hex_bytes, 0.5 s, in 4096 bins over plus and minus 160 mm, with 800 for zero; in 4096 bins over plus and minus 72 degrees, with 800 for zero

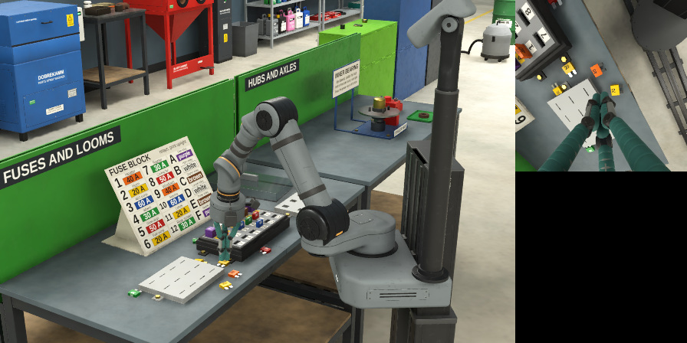R -100 969 1907, -8 99 13, 94 12 -32, 2. Base. Camera 1875, 0 35 94, 100 0 0

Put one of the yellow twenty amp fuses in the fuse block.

69782D98C7607A6834FFD800800800
